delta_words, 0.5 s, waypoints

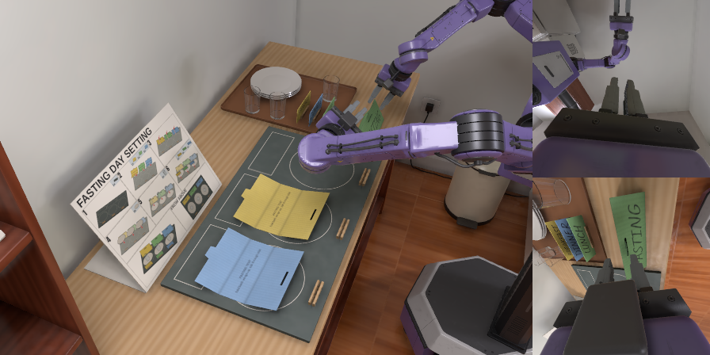R 359 960 1355, -33 93 15, 86 36 -36, 32. L 227 755 1031, 56 3 83, -72 -48 50, 14. Base. Camera 1094, 0 69 72, 100 0 0

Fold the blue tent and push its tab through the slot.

R right 1 up 11 tipaway 0 L right 0
